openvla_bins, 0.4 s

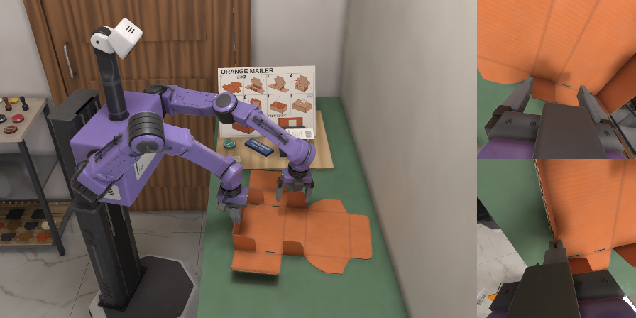R -7 203 1615, 12 80 58, 98 -1 -19, 3. L 188 133 1661, -6 73 68, -100 0 -8, 90. Base. Camera 2000, -3 -80 -60

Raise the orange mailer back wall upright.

128 128 128 128 128 128 0 138 149 145 113 159 139 255 128 128 128
